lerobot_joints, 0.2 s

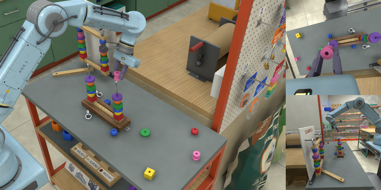R joints -3 43 -15 75 -33 114 -49, 569 -55 264, -50 0 -87, 0 100 0, 25. Torso joints 577. Camera -66 -765 963, 57 51 -65, 68 -73 2
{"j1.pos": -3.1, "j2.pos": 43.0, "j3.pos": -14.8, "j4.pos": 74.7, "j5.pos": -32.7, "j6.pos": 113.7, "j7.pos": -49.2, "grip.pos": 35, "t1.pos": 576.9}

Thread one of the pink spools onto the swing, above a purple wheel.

{"j1.pos": -3.5, "j2.pos": 42.7, "j3.pos": -14.8, "j4.pos": 76.2, "j5.pos": -31.7, "j6.pos": 112.1, "j7.pos": -48.0, "grip.pos": 0, "t1.pos": 576.9}
